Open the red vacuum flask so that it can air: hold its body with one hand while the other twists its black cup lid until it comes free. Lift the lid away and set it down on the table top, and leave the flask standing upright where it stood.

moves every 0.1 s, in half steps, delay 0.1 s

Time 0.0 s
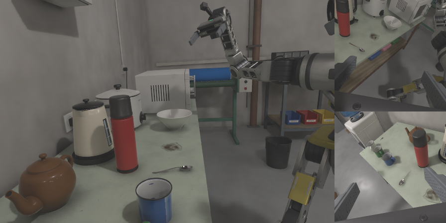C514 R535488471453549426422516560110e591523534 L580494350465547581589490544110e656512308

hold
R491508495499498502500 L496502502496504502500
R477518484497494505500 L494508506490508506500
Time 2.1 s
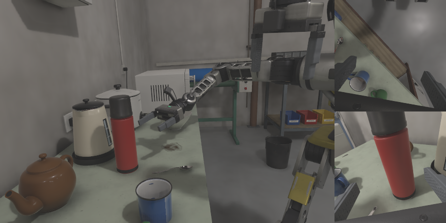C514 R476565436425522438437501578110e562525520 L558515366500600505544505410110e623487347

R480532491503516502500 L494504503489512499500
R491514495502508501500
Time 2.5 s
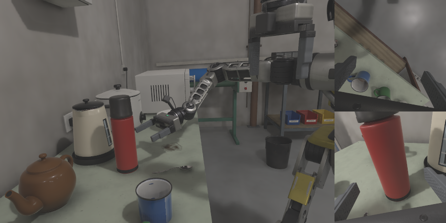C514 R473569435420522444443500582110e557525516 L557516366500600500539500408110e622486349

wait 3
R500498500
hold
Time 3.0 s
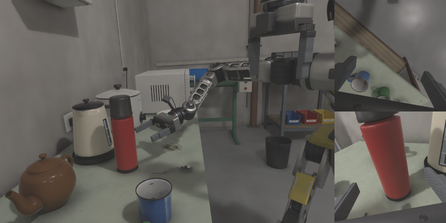C514 R473569435420522444443500582110e558525516 L557516366500600500539500408110e622486349

R500498500
hold
hold
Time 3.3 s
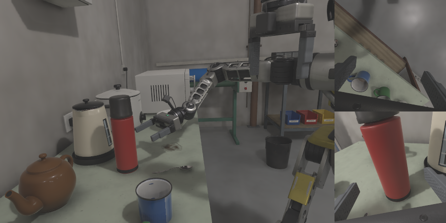C514 R473569435420522444443500582110e558525516 L557516366500600500539500408110e622486349

R487504490
R471508479
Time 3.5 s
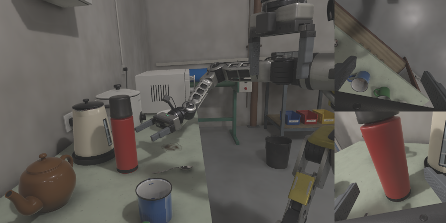C514 R472569434420522444443500582110e557525515 L557516366500600500539500408110e622486349

R458514469 L498500499
R448516466
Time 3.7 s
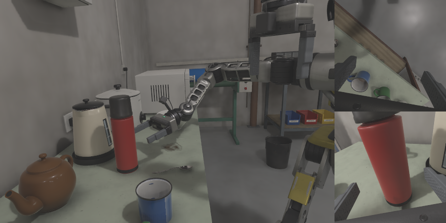C514 R467571431420522444443500582110e553525510 L557516366500600500539500408110e622486349

R444516461
R446516462
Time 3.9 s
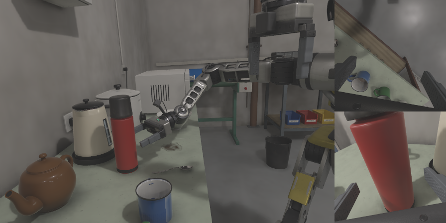C514 R461572427420522444443500582110e548526504 L557516366500600500539500408110e622486349

R455512470
R466510478
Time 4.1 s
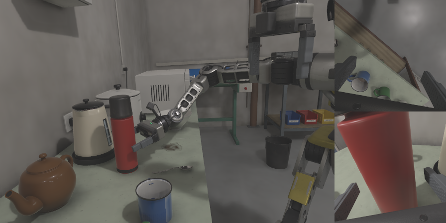C514 R456574423420522444443500582110e545527499 L557516366500600500539500408110e622486349

R475508483
R482506487
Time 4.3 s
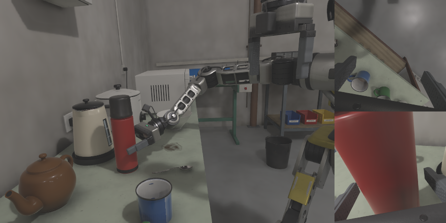C514 R453575421420522444443500582110e543528496 L557516366500600500539500408110e622486349

R491502492
hold
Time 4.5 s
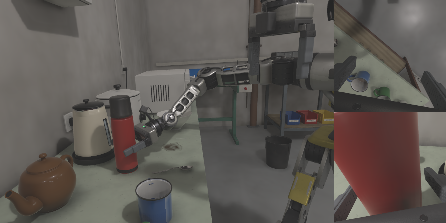C514 R452575420420522444443500582110e542529494 L557516366500600500539500408110e622486349

hold
R500500500500500500460
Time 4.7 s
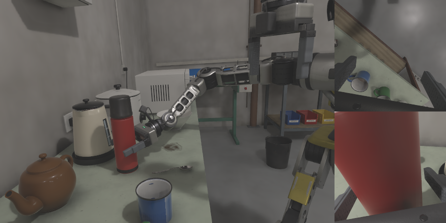C514 R452575420420522444443500582110e542529494 L557516366500600500539500408110e622486349

R500500500500500500460
R500500500500500500460
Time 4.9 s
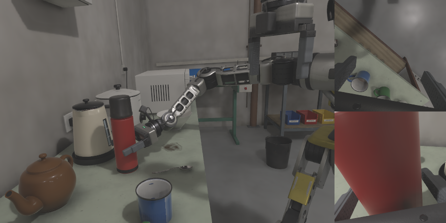C514 R452575420420522444443500582072e542529494 L557516366500600500539500408110e622486349

R500502500500500500460
R500500500500500500490
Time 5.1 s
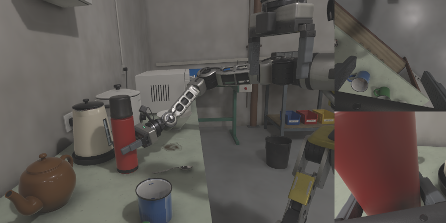C514 R452575420420522444443500582072e542529494 L557516366500600500539500408110e622486349

R500492500500500500490
R500482500500500500490
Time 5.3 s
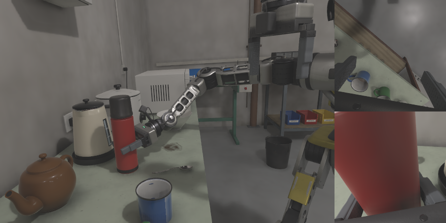C514 R452575420420522444443500582072e542528494 L557516366500600500539500408110e622486349

R500468500
R500464500
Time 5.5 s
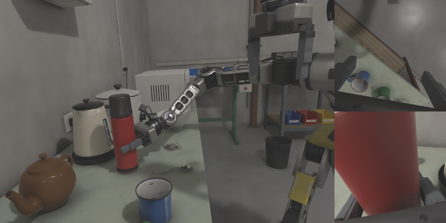C514 R452573420420523444443500582072e542528495 L556516366500600500539500408110e622486349

R500472500
R500484500
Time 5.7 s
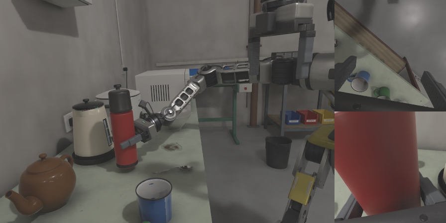C514 R452569420420522445443500582072e543526496 L557516366500600500539500408110e622486349

R500490500
hold
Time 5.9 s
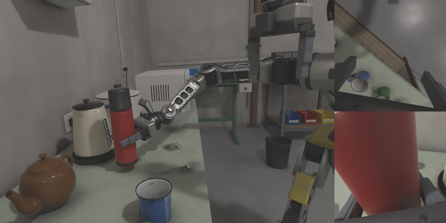C514 R452568420420522444443500582072e543525496 L557516366500600500539500408110e622486349

hold
hold
R521494487501490498500
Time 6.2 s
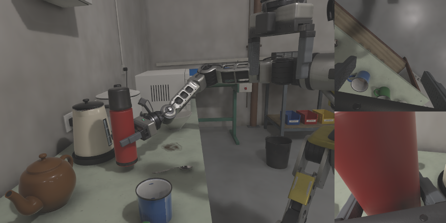C514 R452568420420522444443500582072e543525496 L557516366500600500539500408110e622486349

R544488472501478498500
R568486458501470498500
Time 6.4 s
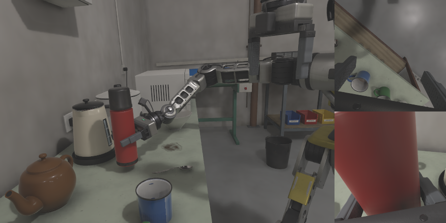C514 R455567418423523440439500579072e544525498 L556516366500600500539500408110e622486349

R591490446501466498500
R606490436501466498500
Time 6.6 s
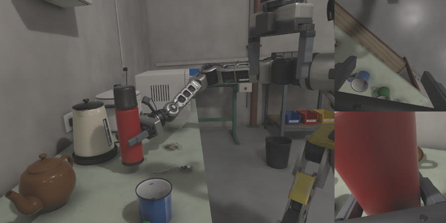C514 R463566413431524432430500571072e546526501 L557516366500600500539500408110e622486349

R612492433501468498500e506488513
R615492432500470500500
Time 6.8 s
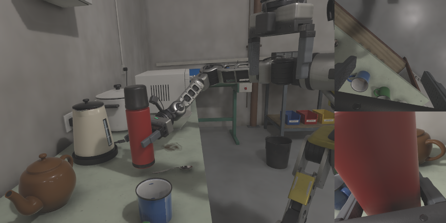C514 R475566406440525424421500562072e547525503 L557516366500600500539500408110e622486349

R614496434500472500500
R614498434500474500500
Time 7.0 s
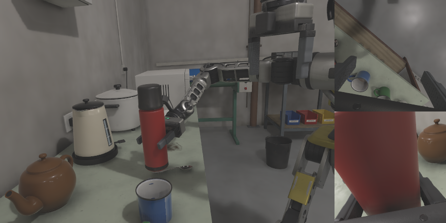C514 R487565399449525418415500553072e547524503 L557516366500600500539500408110e622486349

R615498432500474500500
R614500434500474500500
